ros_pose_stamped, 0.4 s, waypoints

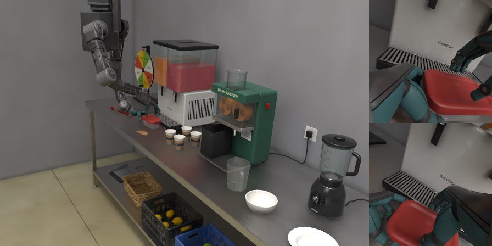R 360 5 92, -10 8 -99, 66 75 0, 65, tips 14 12 125, 21 90 125, 4 93 127, -12 92 121. L 321 37 24, 67 -48 -56, -58 -81 0, 70, tips 15 -5 124, 24 -93 125, 6 -88 125, -10 -42 59. Base. Camera 1067 -2419 941, -17 93 -34, 98 20 5
right_pose: {position: {x: 0.3604, y: 0.0049, z: 0.0922}, orientation: {x: -0.354, y: -0.933, z: -0.021, w: 0.060}}
right_gripper: {position: 0.0649}
right_thumb: {thumb_x: 0.0143, thumb_y: 0.0117, thumb_z: 0.1251}
right_index: {index_x: 0.0215, index_y: 0.0899, index_z: 0.1253}
right_middle: {middle_x: 0.0037, middle_y: 0.0932, middle_z: 0.1268}
right_ring: {ring_x: -0.0124, ring_y: 0.0918, ring_z: 0.1215}
left_pose: {position: {x: 0.3209, y: 0.0367, z: 0.0245}, orientation: {x: 0.841, y: -0.271, z: 0.446, w: 0.142}}
left_gripper: {position: 0.0705}
left_thumb: {thumb_x: 0.0154, thumb_y: -0.0048, thumb_z: 0.1245}
left_index: {index_x: 0.0237, index_y: -0.0930, index_z: 0.1251}
left_middle: {middle_x: 0.0064, middle_y: -0.0877, middle_z: 0.1253}
left_ring: {ring_x: -0.0098, ring_y: -0.0417, ring_z: 0.0590}
base: {forward: 0.0000, left: 0.0000, turn_left: 0.000}

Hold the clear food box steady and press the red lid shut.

right_pose: {position: {x: 0.3565, y: -0.0265, z: 0.1422}, orientation: {x: -0.346, y: -0.926, z: -0.066, w: 0.135}}
right_gripper: {position: 0.0712}
right_thumb: {thumb_x: 0.0153, thumb_y: 0.0037, thumb_z: 0.1241}
right_index: {index_x: 0.0212, index_y: 0.0895, index_z: 0.1250}
right_middle: {middle_x: 0.0038, middle_y: 0.0894, middle_z: 0.1252}
right_ring: {ring_x: -0.0124, ring_y: 0.0903, ring_z: 0.1211}
left_pose: {position: {x: 0.3216, y: 0.0374, z: 0.0238}, orientation: {x: 0.840, y: -0.273, z: 0.446, w: 0.142}}
left_gripper: {position: 0.0956}
left_thumb: {thumb_x: 0.0149, thumb_y: 0.0126, thumb_z: 0.1233}
left_index: {index_x: 0.0237, index_y: -0.1075, index_z: 0.1239}
left_middle: {middle_x: 0.0064, middle_y: -0.1050, middle_z: 0.1253}
left_ring: {ring_x: -0.0098, ring_y: -0.0407, ring_z: 0.0620}
